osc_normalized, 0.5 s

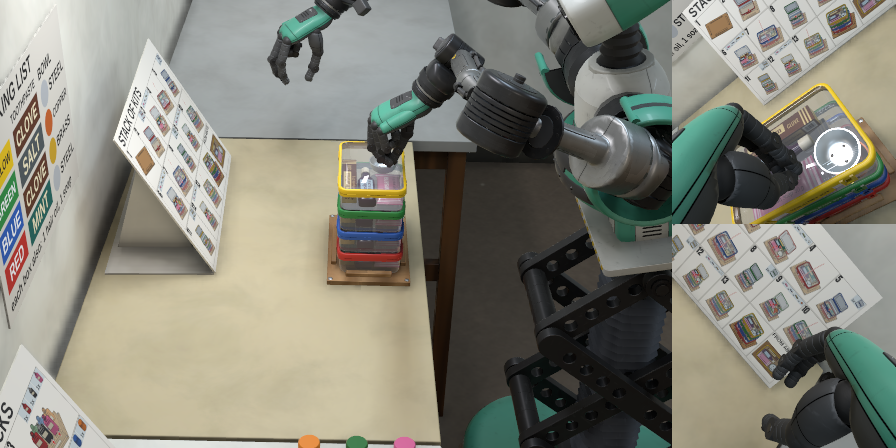R 592 -336 202, 8 3 -100, 94 34 9, 34, tips 15 22 124, 24 71 125, 7 71 125, -10 40 66, -21 39 60. L 422 -26 192, -1 -3 -100, -100 1 1, 0, tips 15 -43 124, 23 -48 125, 6 -49 124, -10 -43 56, -22 -41 51. Base. Camera 525 1581 1075, -1 -84 -54, -100 0 1

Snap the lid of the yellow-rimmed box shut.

[0.000, 0.000, 0.000, 0.000, 0.000, 0.000, 0.29, 0.000, 0.000, 0.000, 0.000, 0.000, 0.000, 0.000, 0.000, 0.000, 0.000, 0.000, 0.000, 0.000, 0.000, 0.000, 0.082, 0.184, 0.159, 0.001, -0.013, -0.052, 0.99, -0.001, 0.025, 0.010, 0.008, -0.017, 0.005, 0.002, -0.019, 0.004, 0.000, 0.007, 0.013, 0.000, 0.000, 0.000, 0.000, 0.000, 0.000]
